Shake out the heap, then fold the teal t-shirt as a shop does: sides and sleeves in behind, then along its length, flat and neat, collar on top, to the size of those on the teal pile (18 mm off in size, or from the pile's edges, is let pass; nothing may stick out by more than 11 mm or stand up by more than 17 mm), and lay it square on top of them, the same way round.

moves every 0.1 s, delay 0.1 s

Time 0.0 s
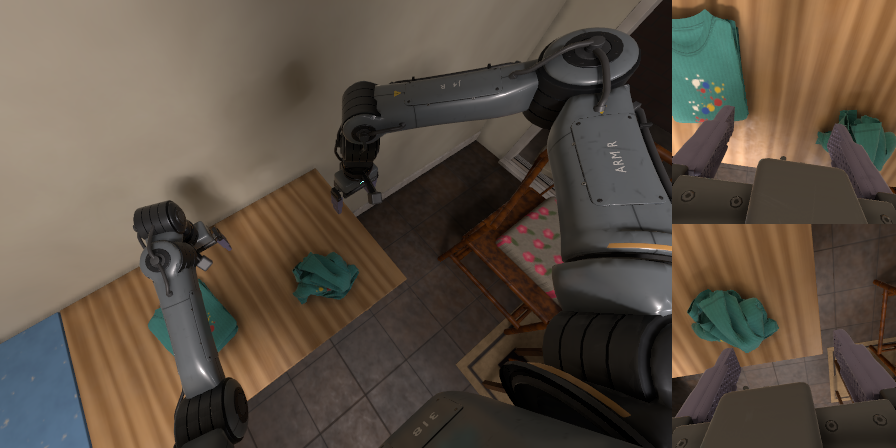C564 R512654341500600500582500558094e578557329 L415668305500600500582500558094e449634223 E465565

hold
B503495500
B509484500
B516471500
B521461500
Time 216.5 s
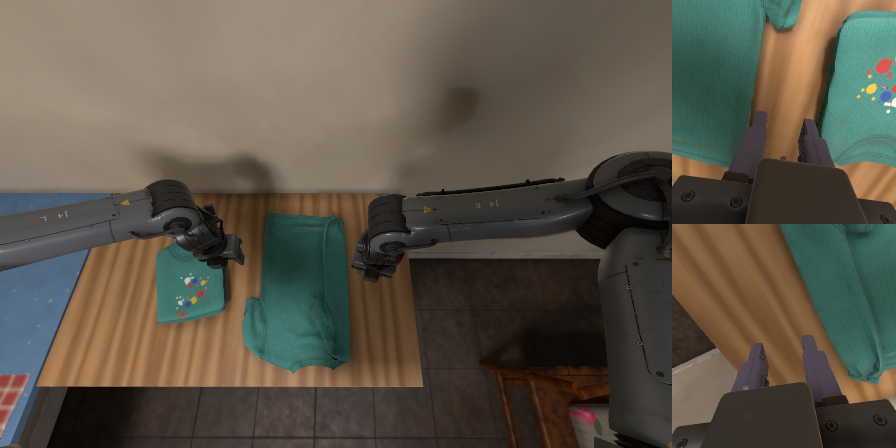C566 R519671296499600504404498528036e584567287 L430673299500600500400499491033e379565265 E500566

R481511537504502500500
R480511537504502500500
R480511537504502500500
R481511536504502500500e472506503
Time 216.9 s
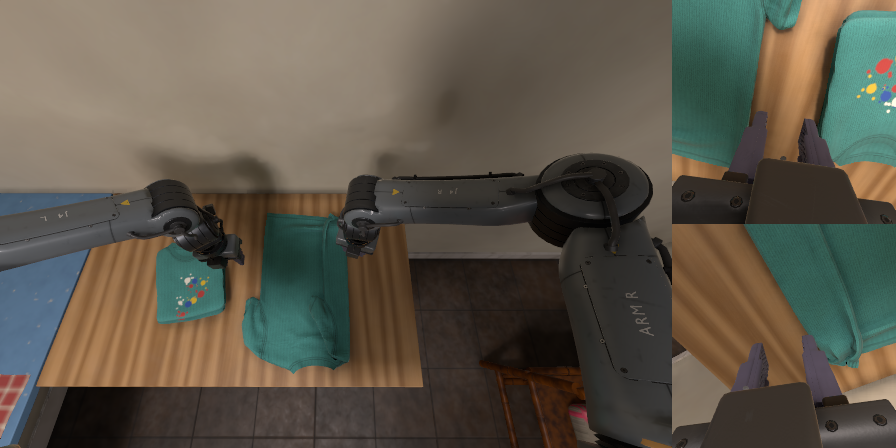C566 R511677313500600509405497530036e572571289 L430673299499600500400499491033e379565265 E500566

R481511537504502500500e469506502
R481511537504502500500
R480511537505502500500
R481511536505502500500
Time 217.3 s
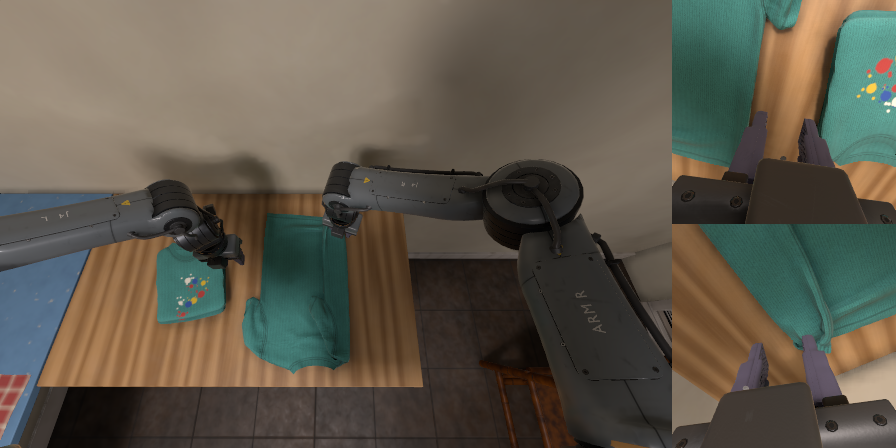C566 R502682330500599515406495533036e558576289 L430673299500600500400500491033e379565265 E500566

R483513532505501501500
R486514528504500501500
R492509516503500500500
hold
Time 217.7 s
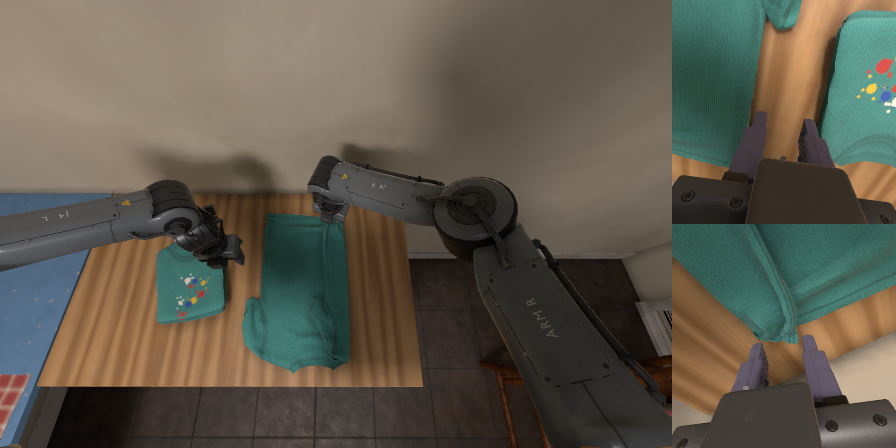C566 R496687341500598520406493534036e546582287 L430673299499600500400499491033e379565265 E500566

hold
hold
R500508503498504501500
R500515506496507501500
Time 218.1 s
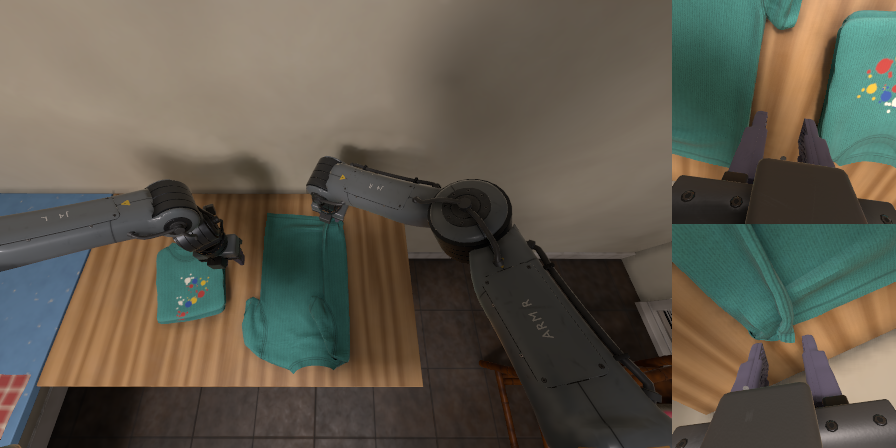C566 R496688342500598520407493536036e545583287 L430673299500600500400500491033e379565265 E500566

R499518506495508501500
R499517506496508501500
R500515503498505501500
R500513501
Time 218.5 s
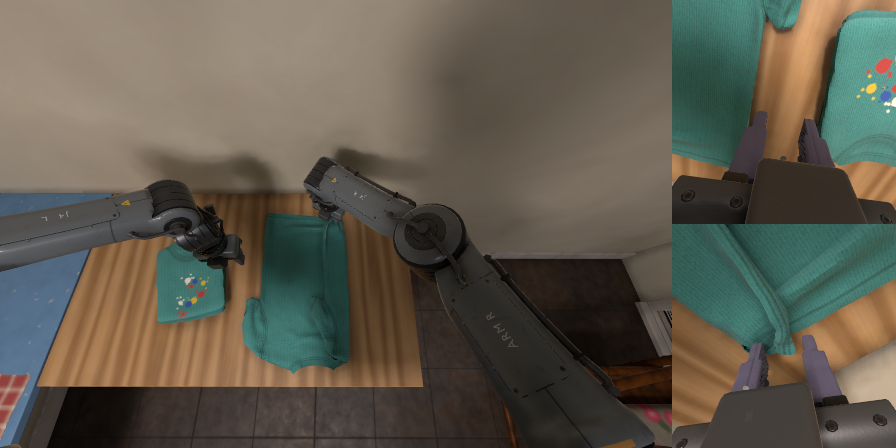C566 R496696344500599514411494546036e534592281 L430673299499600500400499491033e379565265 E500566

R501513501
R500512501
hold
R500502500
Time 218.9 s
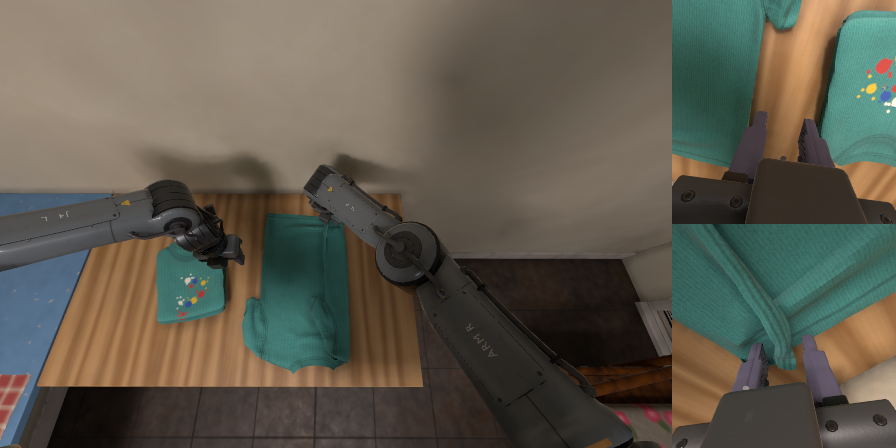C566 R496700344500599514411494546036e530596278 L430673299500600500400500491033e379565265 E500566

hold
hold
R500500500500501500480
hold
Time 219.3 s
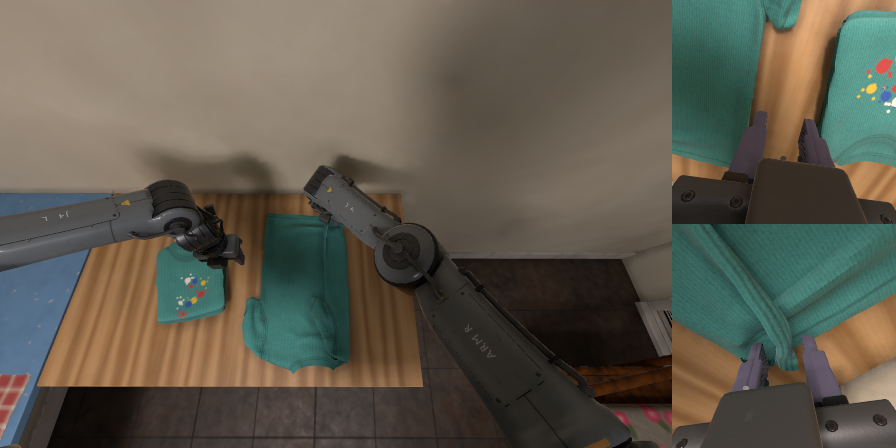C566 R496700344500599514412494547036e529597278 L430673299500600500400500491033e379565265 E500566

hold
hold
hold
hold
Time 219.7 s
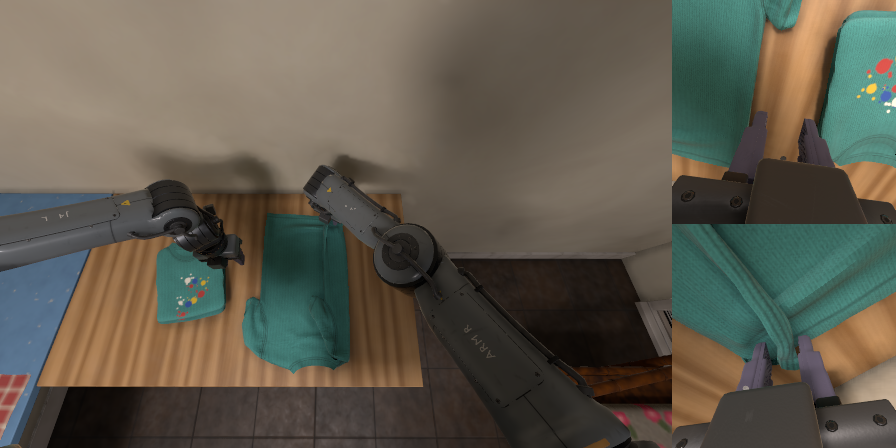C566 R496700344500599514412494547016e529597277 L430673299500600500400500491033e379565265 E500566

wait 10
R500500500500500500492
R500500500500500500492
R499500500500499500492
hold
R500501500
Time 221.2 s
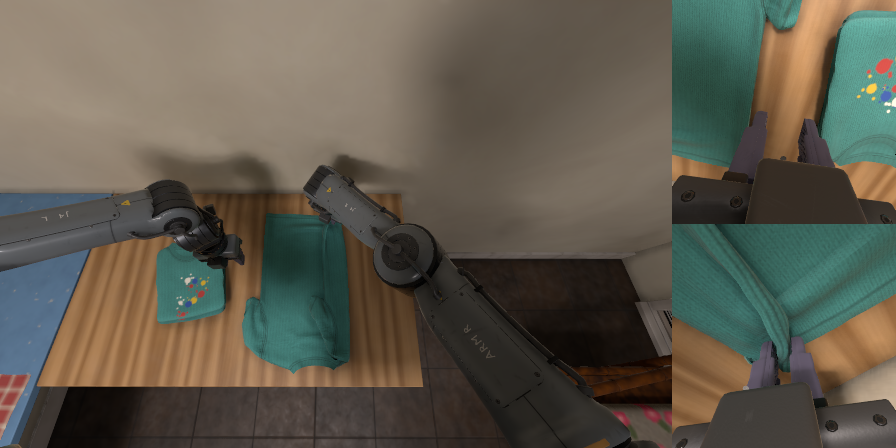C566 R496700344500599514411494546007e529597277 L430673299500600500400500491033e379565265 E500566

R501501500500501500495
hold
hold
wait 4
R503496501501497500500
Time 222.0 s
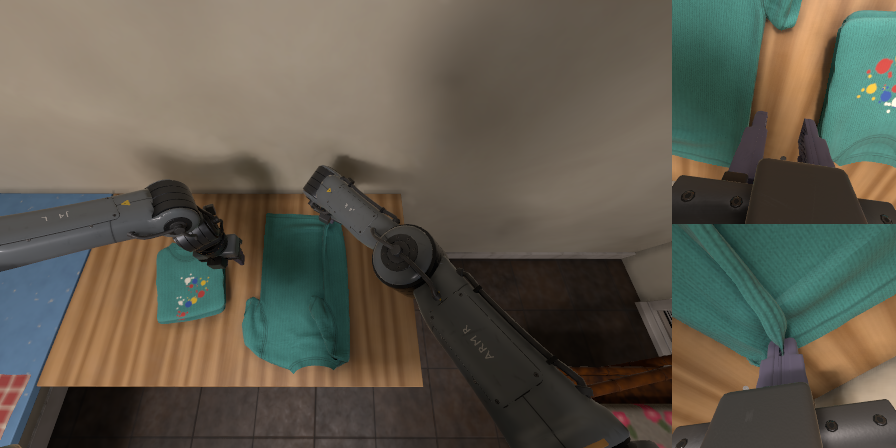C566 R496700344500599514412494547003e529597277 L430673299500600500400500491033e379565265 E500566

R506490501501494499500
R508486503501494499500
R506487501500494500500
R506488501500494500500
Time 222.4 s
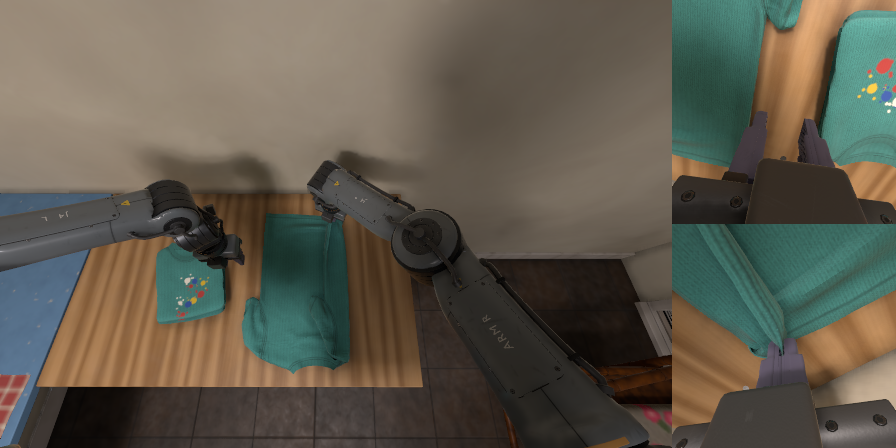C566 R498696345500599515408494540003e539591283 L430673299500600500400500491033e379565265 E500566

R507488502501494500500
R511491501502493500500
R514494500502492501500
R515494500502493503500
